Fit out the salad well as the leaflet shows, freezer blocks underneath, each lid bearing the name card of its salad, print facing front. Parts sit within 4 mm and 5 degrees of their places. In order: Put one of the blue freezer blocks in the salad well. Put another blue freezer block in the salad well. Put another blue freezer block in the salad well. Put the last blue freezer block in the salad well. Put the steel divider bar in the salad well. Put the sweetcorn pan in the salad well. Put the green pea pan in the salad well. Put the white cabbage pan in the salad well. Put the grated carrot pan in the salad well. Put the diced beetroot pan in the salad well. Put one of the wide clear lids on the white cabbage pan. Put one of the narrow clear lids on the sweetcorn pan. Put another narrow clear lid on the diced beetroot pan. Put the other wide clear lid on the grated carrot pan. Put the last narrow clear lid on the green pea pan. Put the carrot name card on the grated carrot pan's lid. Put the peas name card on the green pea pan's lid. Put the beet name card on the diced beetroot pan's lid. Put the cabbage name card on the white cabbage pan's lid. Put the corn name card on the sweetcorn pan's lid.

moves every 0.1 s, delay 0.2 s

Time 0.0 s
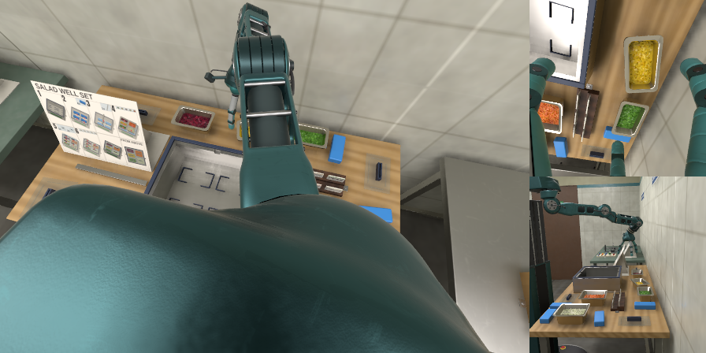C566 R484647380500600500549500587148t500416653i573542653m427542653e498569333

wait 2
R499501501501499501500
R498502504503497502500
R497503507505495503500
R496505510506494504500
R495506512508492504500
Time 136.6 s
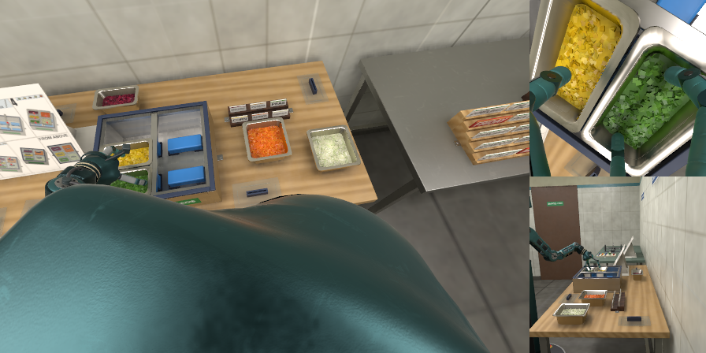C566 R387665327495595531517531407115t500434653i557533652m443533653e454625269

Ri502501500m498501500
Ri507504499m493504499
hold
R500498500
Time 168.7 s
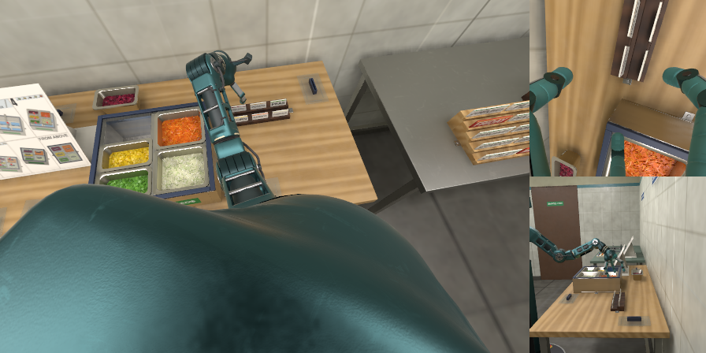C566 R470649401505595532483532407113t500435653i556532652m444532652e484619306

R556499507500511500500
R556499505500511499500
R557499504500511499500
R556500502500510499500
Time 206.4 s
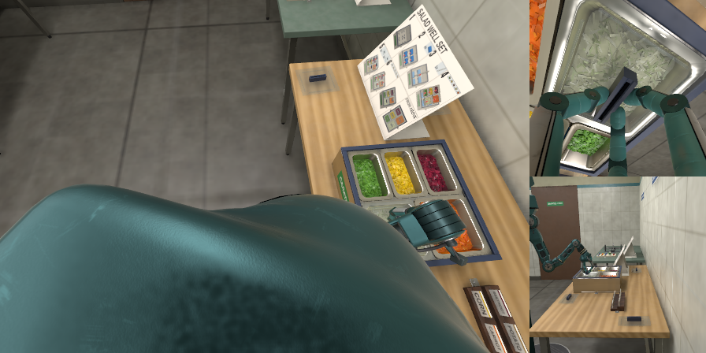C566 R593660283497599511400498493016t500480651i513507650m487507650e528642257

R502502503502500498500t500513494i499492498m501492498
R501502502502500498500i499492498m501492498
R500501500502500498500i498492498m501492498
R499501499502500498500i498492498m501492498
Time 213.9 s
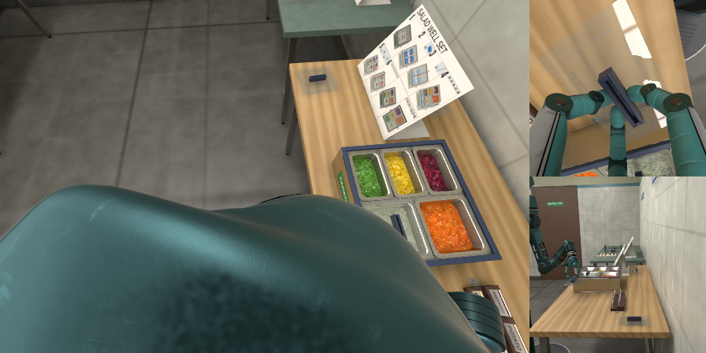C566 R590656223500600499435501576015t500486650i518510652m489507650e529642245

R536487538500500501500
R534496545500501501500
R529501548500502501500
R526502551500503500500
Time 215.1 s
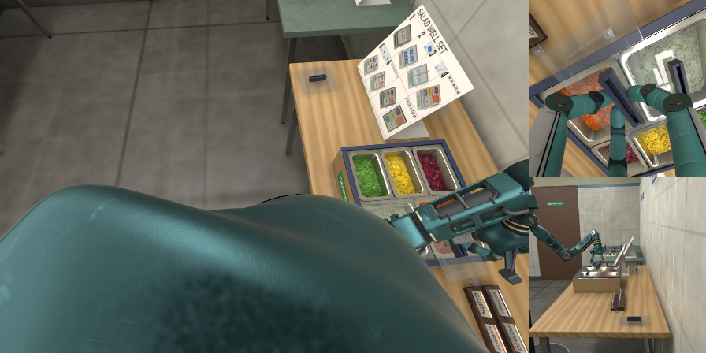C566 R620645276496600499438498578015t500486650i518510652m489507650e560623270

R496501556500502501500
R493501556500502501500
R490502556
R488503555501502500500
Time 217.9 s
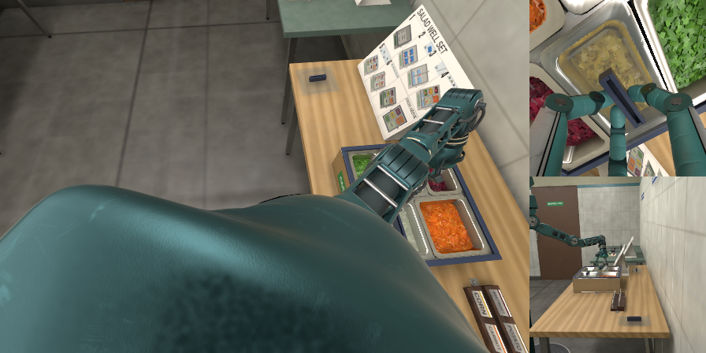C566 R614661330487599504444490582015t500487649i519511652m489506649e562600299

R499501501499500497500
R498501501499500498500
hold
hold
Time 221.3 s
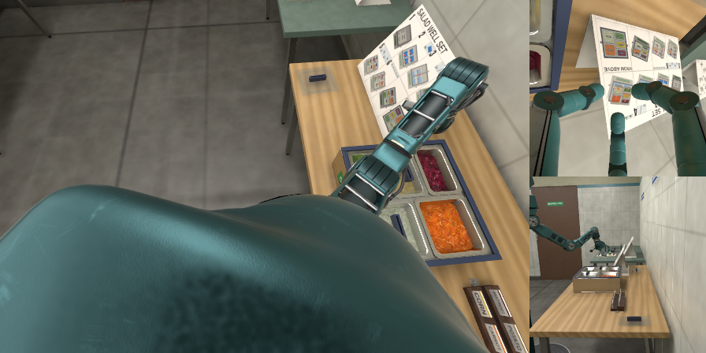C566 R616635364533570563496434575037t500473652i524514652m477513652e554610298

R500485512513510502500
R501485511513510501500
R503484510513510501500
R504485509512510500500
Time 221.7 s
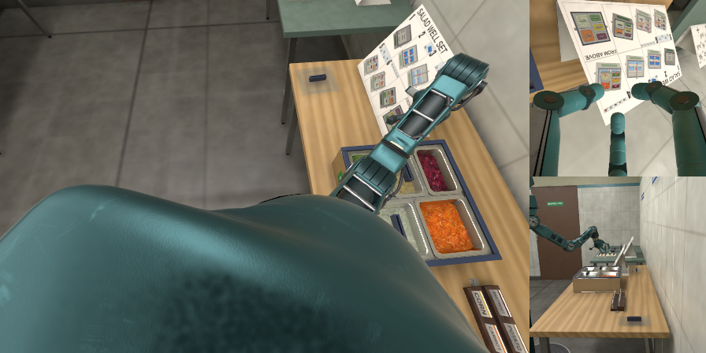C566 R615629370540559570509422562037t500473652i524514652m477513652e553611298

R504485508512511501500
R504486506512511501500
R503486504511511502500
R501486502510510502500
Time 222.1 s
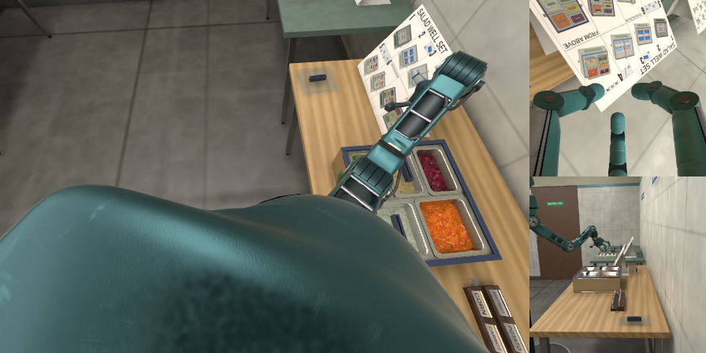C566 R617622374551547572518413545037t500473652i524514652m477513652e552612298

R500486501509510503500
R499487500508509505500
R497488500508509506500
R496488499508508507500
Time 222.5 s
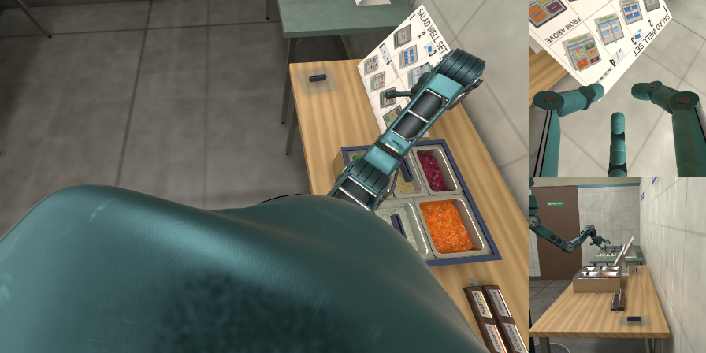C566 R618616374560540570527408530037t500473652i524514652m477513652e551613298

R494490499507508507500
R493490500507507508500
R492491501507507508500
R492491502507506509500
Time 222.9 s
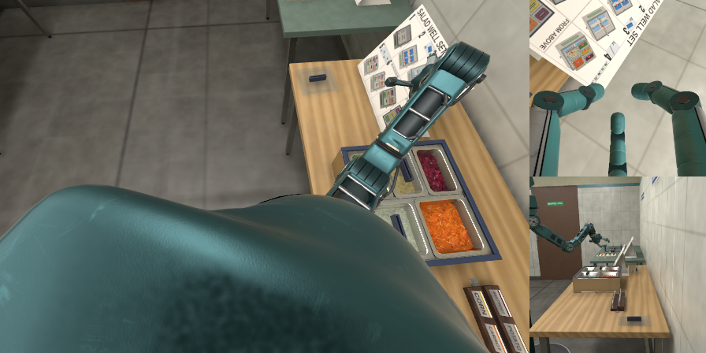C566 R616612374564539566538409516037t500473652i524514652m477513652e551612299

R492492503507506508500
R493492503508506508500
R494492503509506507500
R496494502507505506500
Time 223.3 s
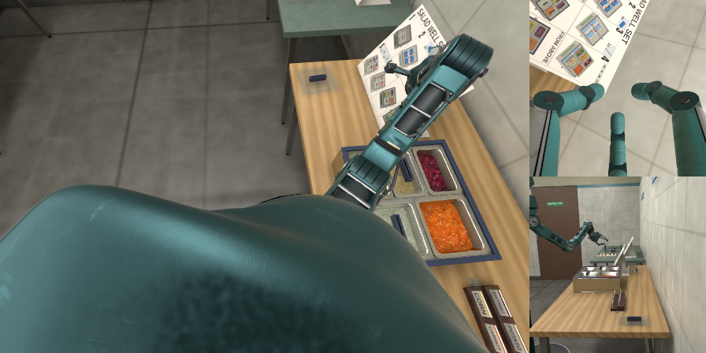C566 R613608375565540564550413503037t500473652i524514652m477513652e551611299

hold
R500499501
hold
hold
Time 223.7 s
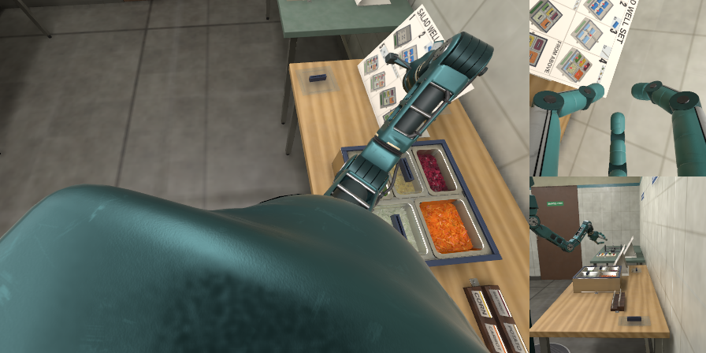C566 R612606376566539564555417493037t500473652i524514652m477513652e550612300

R498497501504502502500
R497494503508505504500
R497492504510506505500
R498492504510506505500
R498492504510507505500
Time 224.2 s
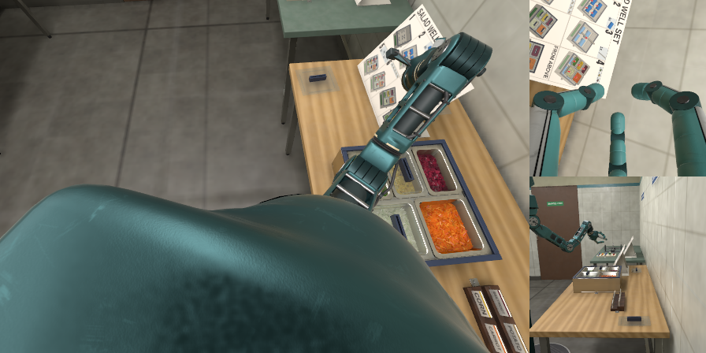C566 R611605376568537563558420485037t500473652i524514652m477513652e550612299

R498492503510507505500
R497492502510506506500
R497492501509506506500
R497493500508506507500
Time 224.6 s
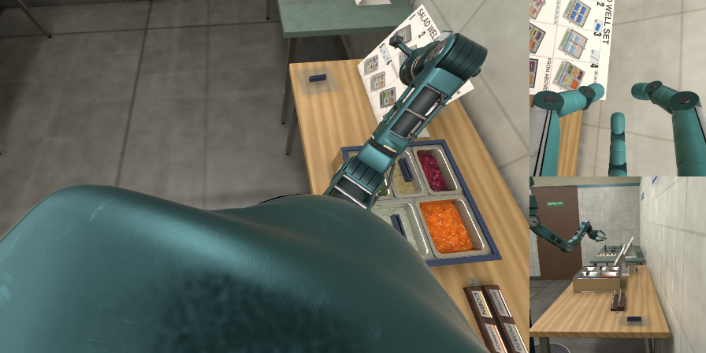C566 R610601378571534562561427469037t500473652i524514652m477513652e549613299

R495493500507506508500
R494493499506506509500
R492493499506505510500
R490494499506505511500
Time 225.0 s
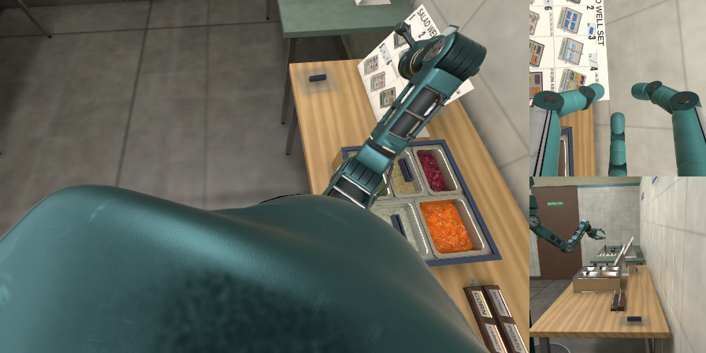C566 R609598378573535559565438456037t500473652i524514652m477513652e548614299

R489494500505504512500
R487495501505504512500
R487495501505503513500
R486496502505503513500
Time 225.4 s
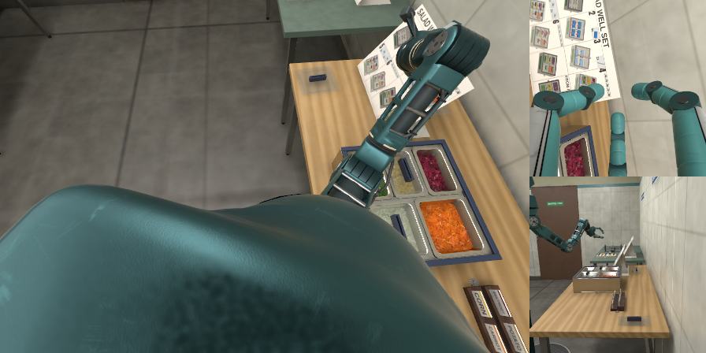C566 R605596378570542557571453447037t500473652i524514652m477513652e548613300

R486495503505503513500
R485496504506503513500
R485496504506502513500
R486497504507502513500
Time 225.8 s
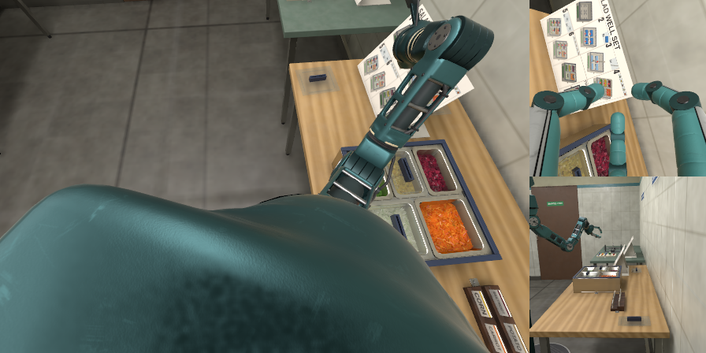C566 R599594378565550558575470441037t500473652i524514652m477513652e548611302

R486498504507503512500
R486500503507503512500
R485500504507503513500
R486501503506503513500
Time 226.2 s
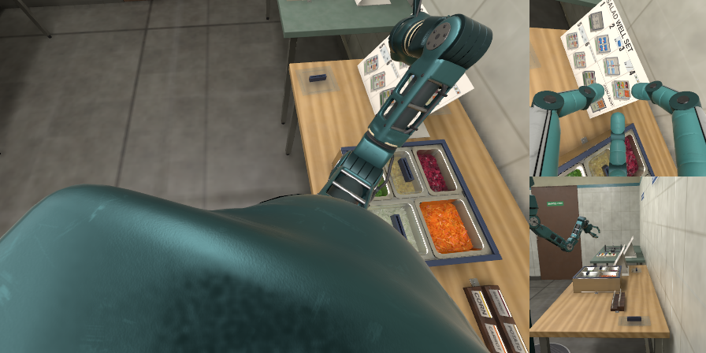C566 R592594380558555560576490436037t500473652i524514652m477513652e548611302

R485502503506503513500
R484503502506502514500
R483505502505502514500
R482507500504502515500
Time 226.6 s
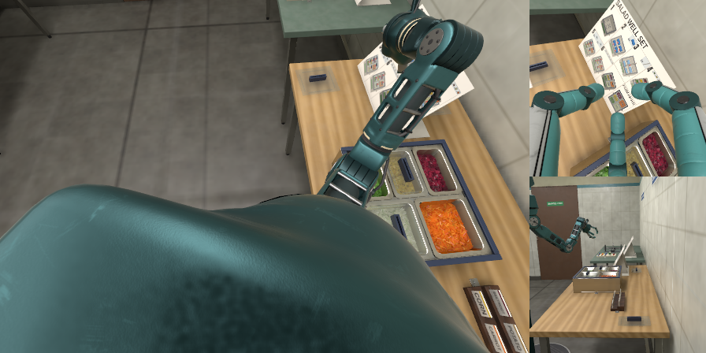C566 R586594381549560563573510433037t500473652i524514652m477513652e546613301

R480510499503502515500
R478512497501501516500
R476514496500500517500
R475515495499500517500
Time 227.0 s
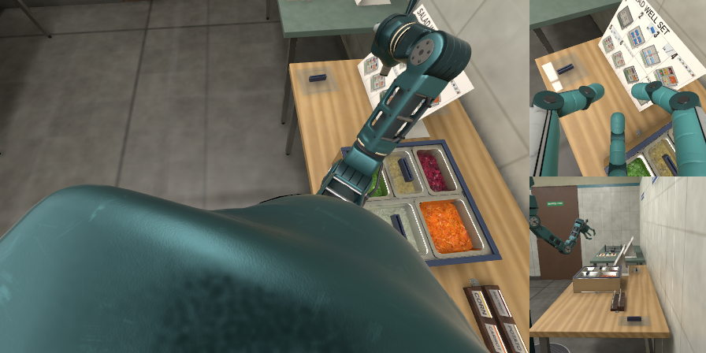C566 R578598381538566565567529432037t500473652i524514652m477513652e544616300

R474517495499499517500
R474517495499499517500
R474517495500499517500
R474516496500499517500
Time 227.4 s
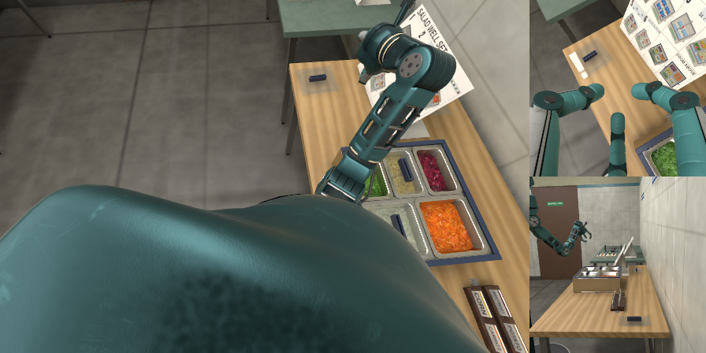C566 R567604380520574565559543432037t500473652i524514652m477513652e542620297

R474517496500499518500
R476516497501500517500
R478514497501500515500
R483511498501499511500
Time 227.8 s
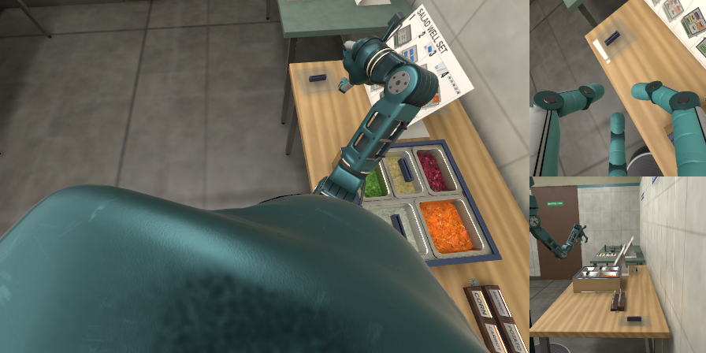C566 R556611378501576565547556432037t500473652i524514652m477513652e538625293

R489507499501499507500
R495504500
hold
R500500500500500500500
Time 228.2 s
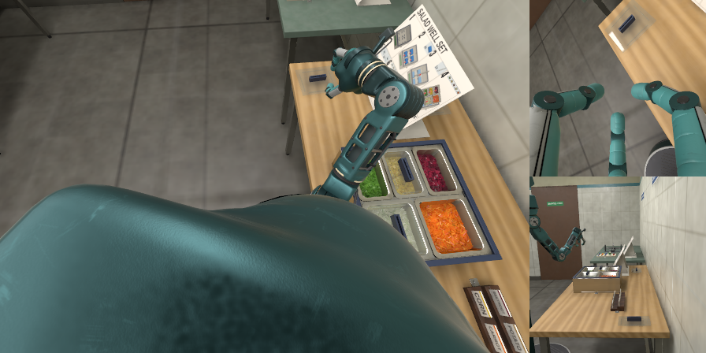C566 R550615377490575566539564434037t500473652i524514652m477513652e535629289

hold
B501500501
B508500505
B520500515
B536501531
R502503505 B548503548
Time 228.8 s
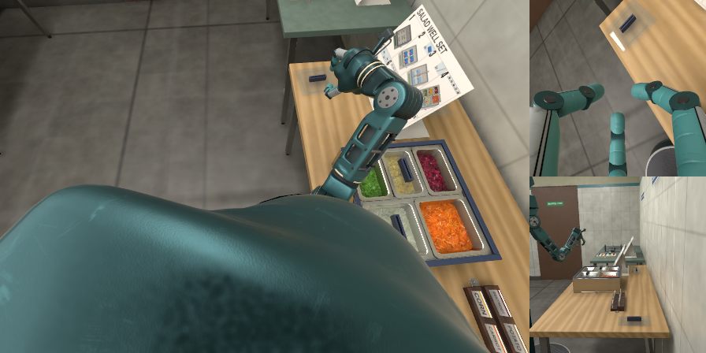C566 R549615377490575566539564434037t500473652i524514652m477513652e535629289

R501504507 B558504555
B564505557
B565505556
B562505553
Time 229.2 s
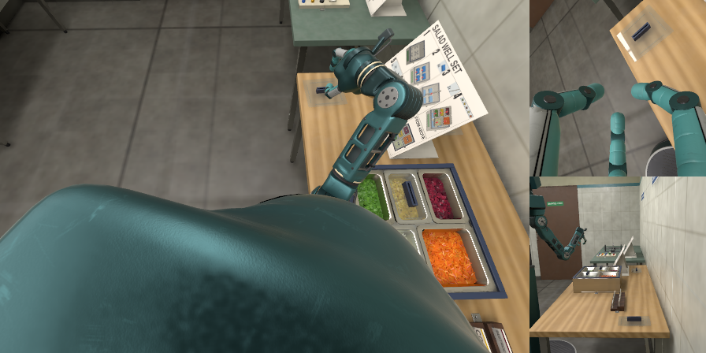C566 R549615377490574566539564434037t500473652i524514652m477513652e534629289

B555504545
B545504536
B532503525
B517503512
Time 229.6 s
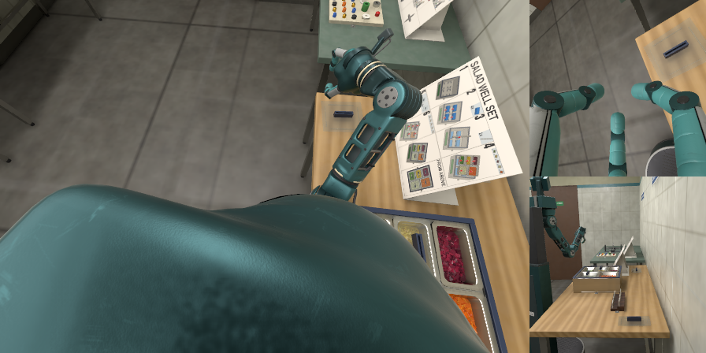C566 R549616377490575566539564433037t500473652i524514652m477513652e534629288

R499497495 B506502498
B502502488
B504502480
B508502472
